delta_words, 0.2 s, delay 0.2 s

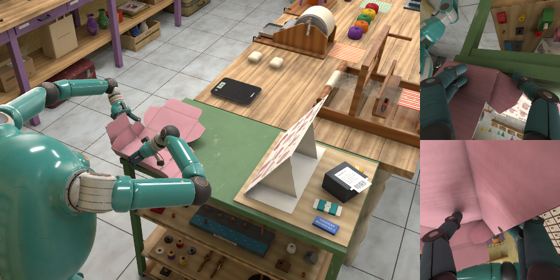R -284 1176 1301, -68 71 18, -45 -20 -87, 59, tips 0 -59 147, 12 21 147, -12 12 145. L -318 1185 1487, 45 59 -67, 72 21 66, 81, tips 0 50 146, 12 -48 147, -12 -50 146. Base. Camera 2057, 1 63 77, 100 -2 0

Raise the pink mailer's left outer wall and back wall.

R down 17 near 3 tipnear 5 tipleft 1 close 3t500500500i500500500m500493497 L left 2 up 19 near 20 tipaway 2 cw 4 tipright 6 close 1t500500500i500500500m500501500 B500500500
